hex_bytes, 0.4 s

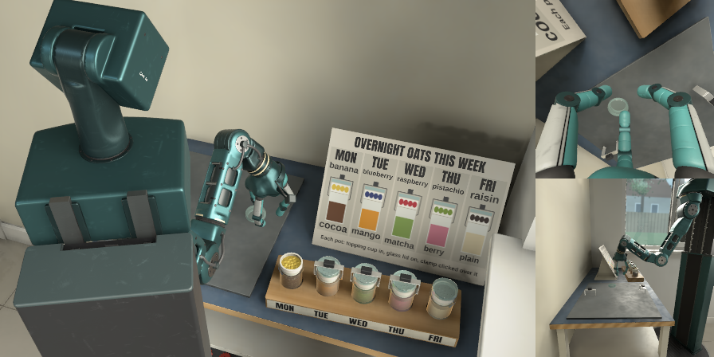R -27 1115 1026, -1 100 0, -99 -1 -14, 44, tips 0 -30 153, 26 15 152, -26 15 153. Base. Camera 2012, -2 70 72, 100 2 0

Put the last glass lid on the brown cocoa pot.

5288DE8AB8158049349228007917FF85C83D7FF7A18377FF800800800
